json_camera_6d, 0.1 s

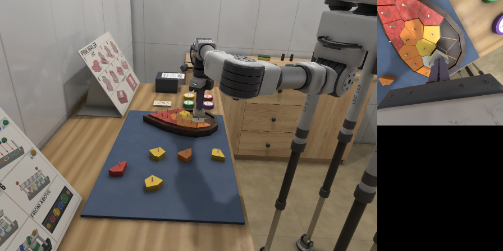R 43 -76 1088, -4 88 47, 45 -41 79, 2. Base. Camera 531, 5 -88 -47
{"arm": {"position": [0.043, -0.076, 1.088], "rotation": [-0.892, -0.248, 0.379, 0.451, -0.406, 0.795], "gripper": 0.002}, "base": [0.000, 0.000, 0.000]}

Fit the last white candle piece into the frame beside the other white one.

{"arm": {"position": [0.042, -0.076, 1.090], "rotation": [-0.892, -0.248, 0.377, 0.449, -0.407, 0.795], "gripper": 0.000}, "base": [0.000, 0.000, 0.000]}
